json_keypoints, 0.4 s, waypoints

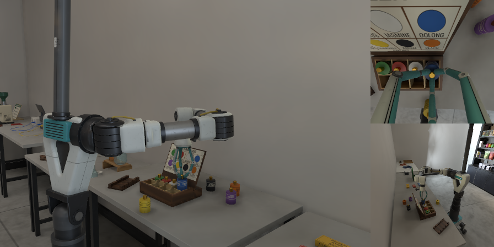R 542 -141 119, 0 0 -100, -66 -75 0, 11, tips 0 -12 198, 9 6 199, -11 6 199. Base. Camera -657 -987 610, 81 56 -16, 57 -82 1
{"arm": {"points": [542.9, -141.6, 239.1, 552.7, -129.5, 119.2, 532.2, -153.0, 119.1], "thumb": [0.0, -12.1, 198.5], "index": [9.3, 5.7, 198.9], "middle": [-11.3, 6.2, 199.0]}, "base": [0.0, 0.0, 0.000]}

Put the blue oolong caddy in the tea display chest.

{"arm": {"points": [541.6, -142.2, 207.5, 548.5, -134.0, 87.6, 535.3, -149.1, 87.5], "thumb": [0.0, 2.1, 193.4], "index": [-9.7, -5.3, 189.9], "middle": [9.0, -5.9, 189.9]}, "base": [0.2, -0.4, 0.000]}
